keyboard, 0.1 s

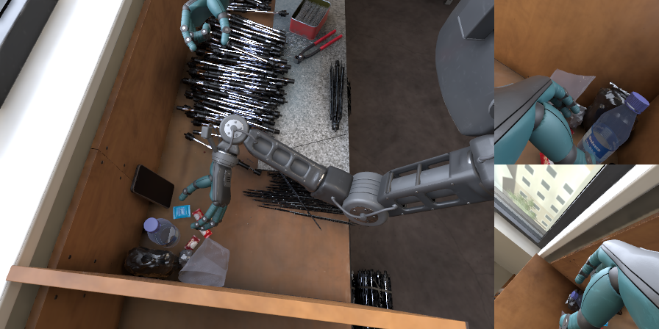R -78 441 460, 23 16 -96, -97 0 -23, 33, tips 15 14 124, 15 80 126, 6 43 74, -10 41 66. L -137 686 172, -78 46 -42, -47 1 88, 64, tips 15 -10 125, 21 -87 126, 4 -90 125, -12 -91 122. Base. Camera 775, 0 92 39, 100 0 0

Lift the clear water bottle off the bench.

R> x1 L> a13 f4 s10 q2 z8 thumb 0 7 0 index 0 -4 -1 middle 0 -2 0
